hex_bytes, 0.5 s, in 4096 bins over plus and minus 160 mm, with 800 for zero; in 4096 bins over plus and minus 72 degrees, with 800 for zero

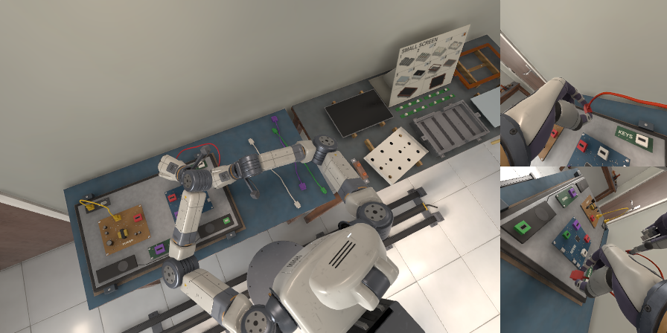R -74 1035 335, -12 94 31, -91 2 -40, 8, tips 15 31 124, 16 63 125, 7 45 62, -10 43 56, -22 42 51. L -246 942 368, -15 93 32, 90 26 -34, 7, tips 15 -31 124, 15 -62 125, 6 -45 63, -10 -43 56, -22 -41 51. Base. Camera 1166, 4 93 36, 100 -4 0

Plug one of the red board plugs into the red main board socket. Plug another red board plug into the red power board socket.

6C7CD68467C466B83BFFF80E8577E380D7A37D78008008008008008008008008002D66B19978968CA5C9FFF800800800800800800800800800800800800800800800800800800
